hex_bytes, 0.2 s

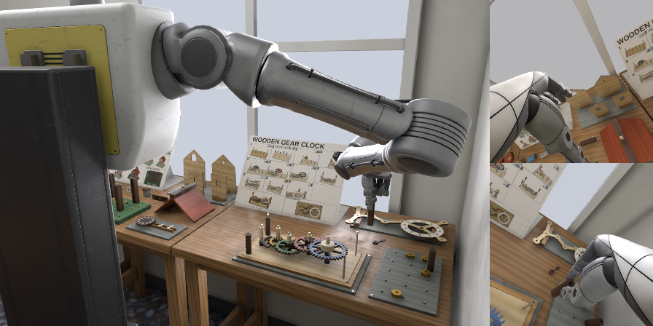R 357 439 1012, 1 100 1, 57 -1 82, 4, tips 16 36 134, 17 64 135, 7 49 67, -11 47 60. L -285 236 1385, 0 100 0, -33 0 -94, 104, tips 9 10 133, 25 -112 135, 6 -113 135, -11 -113 131. Base. Camera 607, -1 29 96, 100 2 0

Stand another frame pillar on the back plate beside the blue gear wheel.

8D07348577F6806742FFF800800800800800800800800800800800800800800800800800800000800800800800800800800800800800800800800800800
